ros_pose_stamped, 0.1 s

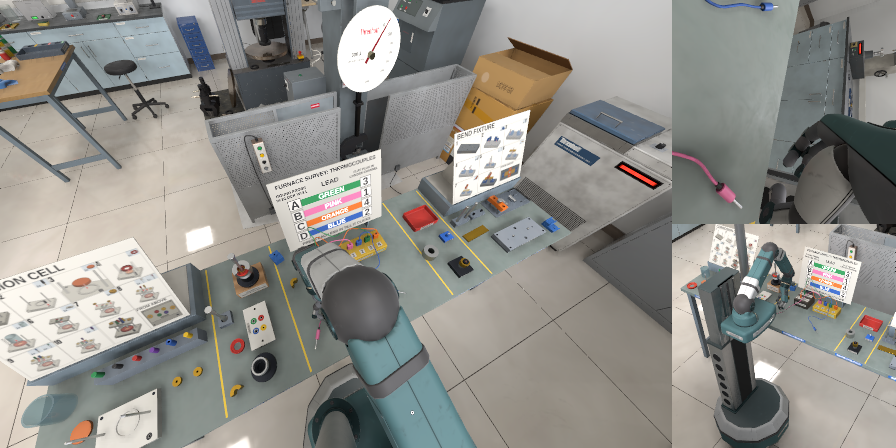R 5 387 87, -47 -35 -81, 73 -67 -13, 13, tips 17 27 106, 17 67 108, 6 43 75. Base. Head 65 55. Camera -30 239 848, 24 52 -82, 91 -42 0
pose: {position: {x: 0.0045, y: 0.3874, z: 0.0868}, orientation: {x: 0.863, y: 0.400, z: -0.302, w: 0.064}}
gripper: {position: 0.0134}
thumb: {thumb_x: 0.0171, thumb_y: 0.0266, thumb_z: 0.1062}
index: {index_x: 0.0175, index_y: 0.0666, index_z: 0.1080}
middle: {middle_x: 0.0063, middle_y: 0.0434, middle_z: 0.0745}
base: {forward: 0.0000, left: 0.0000, turn_left: 0.000}
head: {pan: 1.135, tilt: 0.960}

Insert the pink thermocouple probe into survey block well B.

pose: {position: {x: -0.0287, y: 0.3782, z: 0.0701}, orientation: {x: 0.852, y: 0.404, z: -0.302, w: 0.140}}
gripper: {position: 0.0132}
thumb: {thumb_x: 0.0169, thumb_y: 0.0261, thumb_z: 0.1055}
index: {index_x: 0.0175, index_y: 0.0667, index_z: 0.1081}
middle: {middle_x: 0.0063, middle_y: 0.0434, middle_z: 0.0747}
